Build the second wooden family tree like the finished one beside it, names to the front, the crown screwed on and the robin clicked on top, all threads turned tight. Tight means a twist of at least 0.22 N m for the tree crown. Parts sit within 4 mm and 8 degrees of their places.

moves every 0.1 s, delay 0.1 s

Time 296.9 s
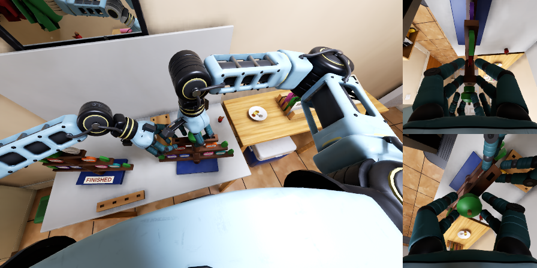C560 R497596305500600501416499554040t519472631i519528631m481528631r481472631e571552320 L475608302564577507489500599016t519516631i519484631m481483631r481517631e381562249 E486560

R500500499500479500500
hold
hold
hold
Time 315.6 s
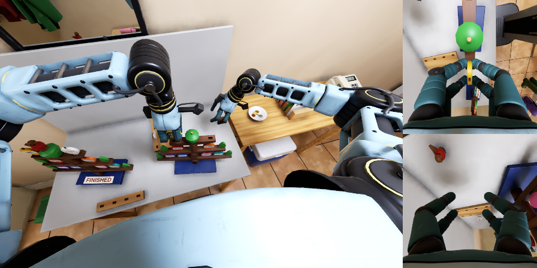C560 R519628349458591502495500400048t519468631i519533631m481532631r481468631e603565302 L480591303499600502506502400001t519508630i519491631m481492631r481509630e407544282 E486560

hold
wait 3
R496497497500495500500t500494500i500506500m500506500r500494500
R492494495500490501500
R484488492500482501500
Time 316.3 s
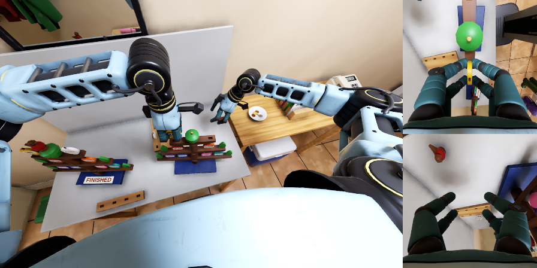C560 R519628349458591501497500400051t519467631i519533631m481533632r481467631e602565302 L480591303499600502506502400001t519508630i519491631m481492631r481509630e407543282 E486560

R478483488500475501500i500502500
R470478485499467501500
R465475482499461502500
R461472481499457502500
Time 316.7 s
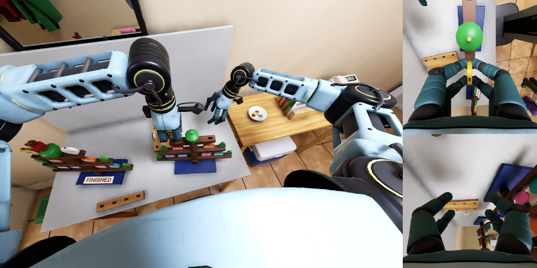C560 R512623345458590489526500403059t519462631i519538631m481538631r481462631e597565306 L480591303499600502506502400001t519508630i519491631m481492631r481509630e407543282 E486560

R460471480499455502500
R460471479498455502500
R460471479498455502500
R460471479498455502500
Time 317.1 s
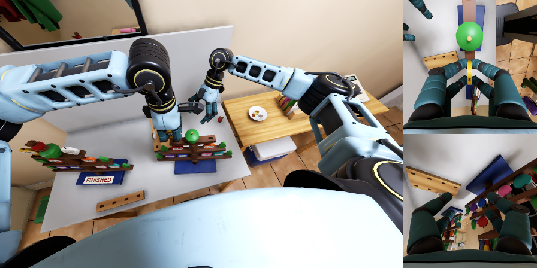C560 R497612337471588464578499437060t519462631i519538631m481538631r481462631e575564317 L480591303499600502506502400001t519508630i519491631m481492631r481509630e408543282 E486560

R461471480498456501500
R465474481498461501500
R471478483499467501500
R479484487499475501500
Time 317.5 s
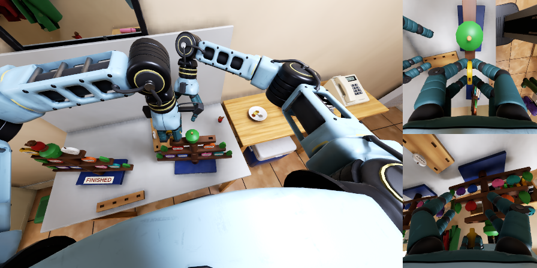C560 R484602330493587451599500485060t519462631i519538631m481538631r481462631e553559320 L480591303499600502506502400001t519508630i519491631m481492631r481509630e408543282 E486560

R486489491500483500500e471486497
R493494495500491500500e484489498
hold
R500499499
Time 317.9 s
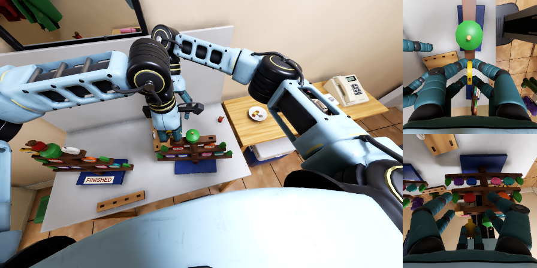C560 R479598327503587450600500505060t519462631i519538631m481538631r481462631e546555319 L480591303499600502506502400001t519508630i519491631m481492631r481509630e408543282 E486560

Lt500478488m500536472r500465474
hold
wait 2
R501500499
R502500499
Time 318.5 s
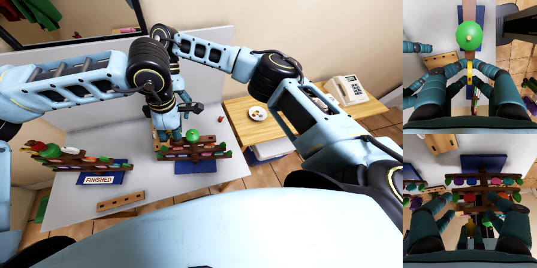C560 R479598327503587450600500505060t519462631i519538631m481538631r481462631e545555319 L480590303499600502506502400001t519508630i519491631m481492631r481509630e408543282 E486560

hold
hold
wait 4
L499501499
L498503499
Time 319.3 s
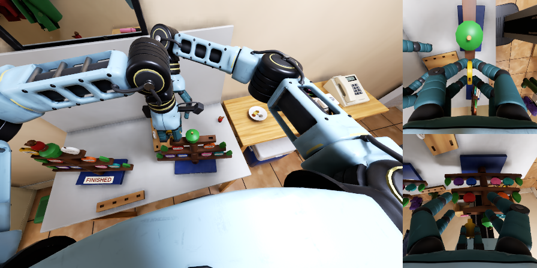C560 R479598327503587450600500505060t519462631i519538631m481538631r481462631e546555319 L480591303499600502506502400001t519508630i519491631m481492631r481509630e408543282 E486560

L498507499
L498509499
L498510499
L499509499
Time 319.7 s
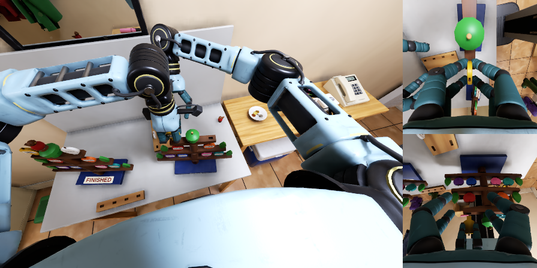C560 R479598327503587450600500505060t519462631i519538631m481538631r481462631e546555319 L479594303499600502506502400001t519508630i519491631m481492631r481509630e407545281 E486560

L500507499
L501505498
hold
hold
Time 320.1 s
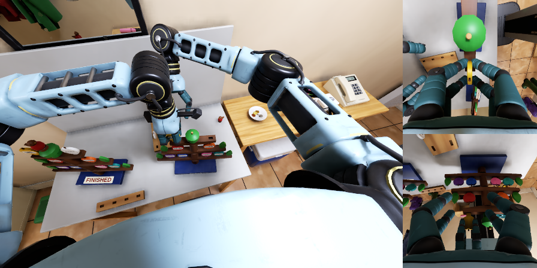C560 R479598327503587450600500505060t519462631i519538631m481538631r481462631e545555319 L479596303499600502506502400001t519508630i519491631m481492631r481509630e406546281 E486560

hold
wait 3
R505503501500503500500 L500501499
R511507503501507500500 L500502499
R520513508501514500500 L500503499
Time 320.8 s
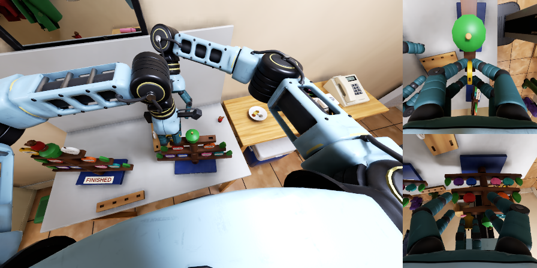C560 R480599328502587450600500503060t519462631i519538631m481538631r481462631e548555320 L479596303499600502506502400001t519508630i519491631m481492631r481509630e407546281 E486560

R528519513502519500500 L500503499t500483492i500529482m500529481r500472482
R536525518502526500500 Lt500494498i500511495m500511495r500490495
R543530520502530499500 Lt500501500i500499500m500499500r500501500
R546532522503533499500 Lt500503500i500497500m500497500r500503500
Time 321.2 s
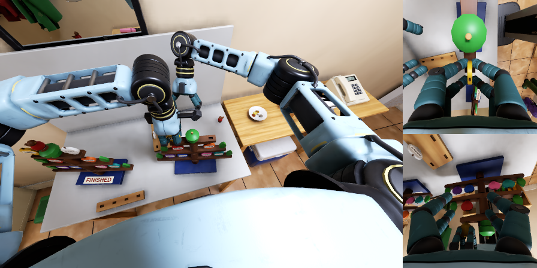C560 R490606333489588453597500477060t519462631i519538631m481538631r481462631e565560320 L479597303499600502506502400003t519509631i519490631m481491631r481510630e406547281 E486560

R547533522503533499500 Lt500505500i500495500m500495500r500504500
R547533522503533498500 Lt500507500i500493500m500492500r500506500
R546533521502533498500 Lm500494500
R541529519502530498500 Li500497500
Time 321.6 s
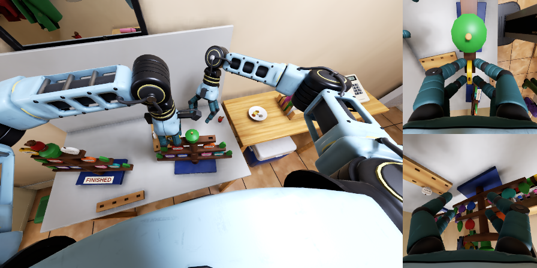C560 R504617341474589463583500444060t519462631i519538631m481538631r481462631e580563316 L479597303499600502506502400012t519514631i519486631m481486631r481514631e406547281 E486560

R535525516502525498500 L500499499
R526518512501519499500 L500496499
R517512508501513499500 L499491499
R509506504 L499484499
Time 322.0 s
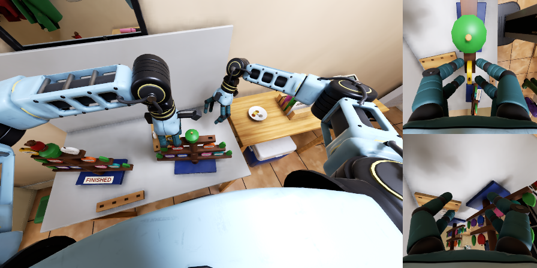C560 R517627348465590474560500420060t519462631i519538631m481538631r481462631e592565310 L479597303499600502506502400019t519518631i519483631m481482631r481517631e406546281 E486560

L498477500500499500500
L494474505500495501500
L489475511500489502500
L482486518499482503500
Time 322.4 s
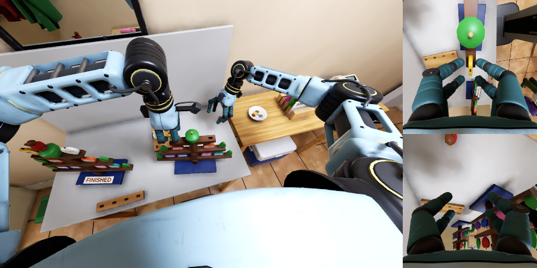C560 R520628349464591477555500416060t519462631i519538631m481538631r481462631e593566309 L479590304499600502507502400019t519518631i519483631m481482631r481518631e406543281 E486560

L476498524498475503500e497494497
L471514530498468504500
L468527532498464504500
L468538531497461504500
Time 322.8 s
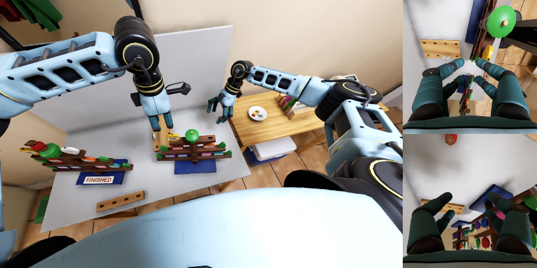C560 R520629349465591477555500416060t519462631i519538631m481538631r481462631e593566309 L469589314494600498541500409019t519518631i519483631m481482631r481518631e405542280 E486560

L469544528497460504500
L469548525498459503500
L469550522498458503500
L470552520499458502500
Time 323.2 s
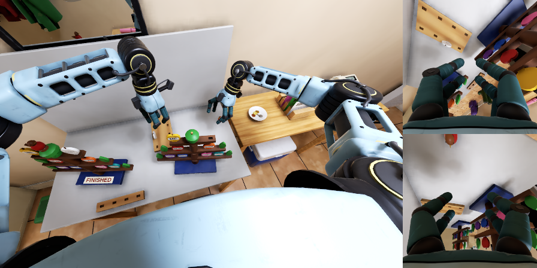C560 R520629349465591477555500416060t519462631i519538631m481538631r481462631e593566309 L460603323493599491576499435019t519518631i519483631m481482631r481518631e404547280 E486560

L471553519499459502500
L472553518499461501500
L473554518499463501500
L476552517499466500500
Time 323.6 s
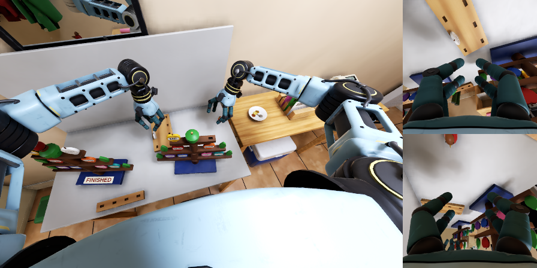C560 R520629349465591477555500416060t519462631i519538631m481538631r481462631e594566309 L449622331497599485598500481019t519518631i519483631m481482631r481518631e404556279 E486560

L479550515499470500500
L483543511500477500500
L488534508501484500500
L493523504501491500500
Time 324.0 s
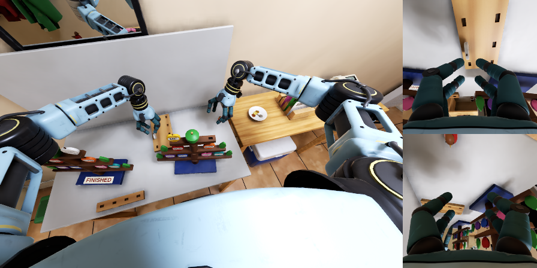C560 R520629349465591477555500416060t519462631i519538631m481538631r481462631e594566308 L441641337504598482598500522019t519518631i519483631m481482631r481518631e408566279 E486560

L497514501501495500500
L500507499
hold
hold
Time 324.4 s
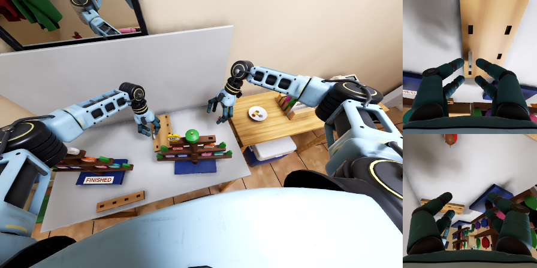C560 R520629349465591477555500416060t519462631i519538631m481538631r481462631e594566308 L440646338505598483596500528019t519518631i519483631m481482631r481518631e409568280 E486560

L500499499
hold
hold
hold
R499499499
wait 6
L500502499
L500505499
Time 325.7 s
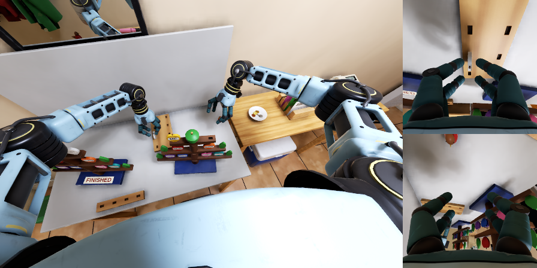C560 R520628349465591477555500416060t519462631i519538631m481538631r481462631e593566309 L440646338505599484596500528019t519518631i519483631m481482631r481518631e409568280 E486560

L500510498
L499514498
L499516498
L500517498
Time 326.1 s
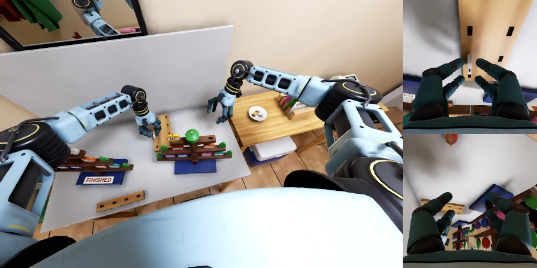C560 R520628349465591477555500416060t519462631i519538631m481538631r481462631e593566309 L440650338505598483596500528019t519518631i519483631m481482631r481518631e410570280 E486560

L500514498
L500509498
L499504498
hold
